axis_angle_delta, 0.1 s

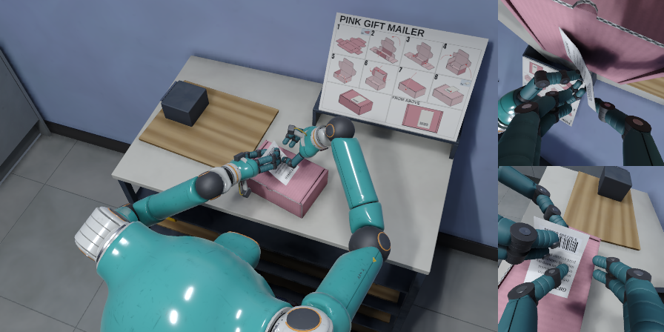R 548 90 973, 1 66 -75, 93 27 24, 35, tips 0 -27 146, 12 25 147, -12 25 147. L 495 118 1001, 91 -20 -35, 6 93 -37, 27, tips 0 23 145, 12 -21 147, -12 -21 146. Base. Camera -239 -370 2129, 47 37 -80, 52 -85 -8

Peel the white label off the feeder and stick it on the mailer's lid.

right position: 0.1 1.2 -0.9; rotation: -0.13 -0.95 -0.27 0.3; gripper: 3.4; thumb: 0.0 0.1 0.0; index: 0.0 0.1 0.0; middle: 0.0 0.0 0.0
left position: 0.0 0.0 -0.1; rotation: -0.25 0.90 -0.37 0.1; gripper: 2.7; thumb: 0.0 0.0 0.0; index: 0.0 0.0 0.0; middle: 0.0 0.0 0.0
base: 0.0 0.0 0.0
